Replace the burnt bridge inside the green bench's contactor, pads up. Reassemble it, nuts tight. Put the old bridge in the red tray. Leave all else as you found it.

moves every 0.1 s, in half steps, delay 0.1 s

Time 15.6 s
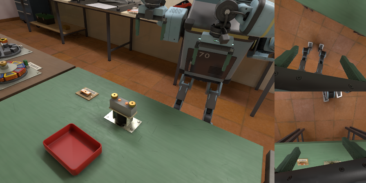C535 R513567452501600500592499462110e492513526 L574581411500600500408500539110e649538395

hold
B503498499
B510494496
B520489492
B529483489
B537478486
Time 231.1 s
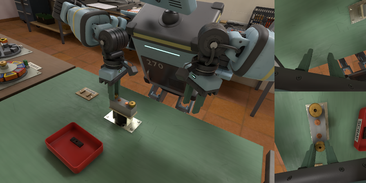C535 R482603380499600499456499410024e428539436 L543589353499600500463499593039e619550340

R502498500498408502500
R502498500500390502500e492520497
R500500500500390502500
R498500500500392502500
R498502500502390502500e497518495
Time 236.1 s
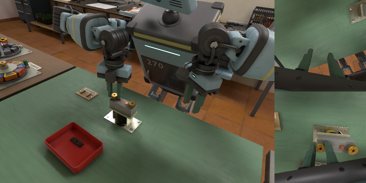C535 R482603380500600499600500495024e425550434 L544589353498600500463499593039e619550340

hold
hold
R501500496498514502500
R501500496498530502500
R501500496498536502500
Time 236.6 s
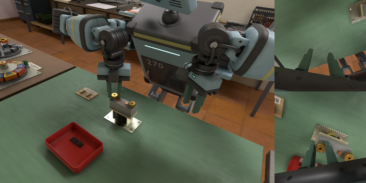C535 R482603380500600499600500498024e425550434 L543589353499600500463499593039e619550340

R501500496498536502500
R501500496498536500500
R499500496498536500500
R499500496498536500500
R499500496498536500500e501486504
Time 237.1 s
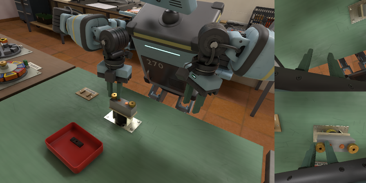C535 R482603380499600499593501464024e425549434 L544589353498600500463499593039e619550340

R499500496498538500500
R499500496498534500500
R499500496498522500500
hold
hold
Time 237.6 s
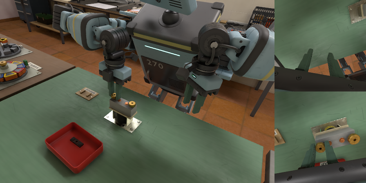C535 R483603380499600499580501440024e426547435 L544589353498600500463499593039e619550340

R499500496498514500500
R499500496496530499500
R499500496496536499500
R499500496498536498500
R496500497498536498500
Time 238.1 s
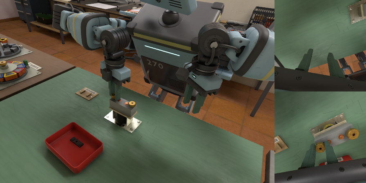C535 R483603380498600499566500425024e426546435 L544589353498600500463499593039e619550340

R496500497498538500500
R496500497498538500500
R496500497498536500500e501488504
R496500497496538499500
R498500500500490500500
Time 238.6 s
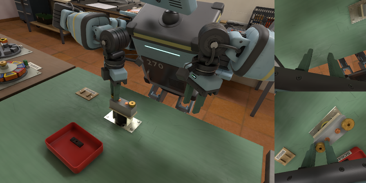C535 R483603380499600499537499407024e426545435 L544589353498600500463499593039e619550340

hold
hold
hold
hold
R498500500500514502500
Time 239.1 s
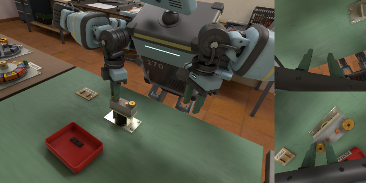C535 R483603380499600499545499411024e426546435 L544589353498600500463499593039e619550340

R498500500500530502500
R498500500498536500500
R498500500498538500500
R498500500498538500500
R498500500498538500500
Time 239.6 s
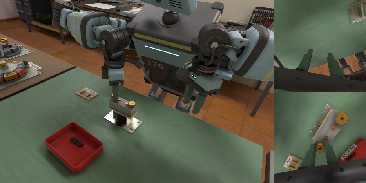C535 R483603380499600499514499401024e426544435 L544589353498600500463499593039e619550340

R498500502498536500500
R498500502498536500500
R498500502498536500500
R498500502498534500500
R498500502498522500500
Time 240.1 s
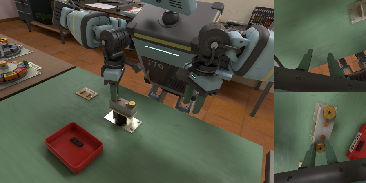C535 R483603380499600499481499402024e427543435 L544589353498600500463499593039e619550339

hold
hold
R500500500500500500500
hold
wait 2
R498500502500458502511
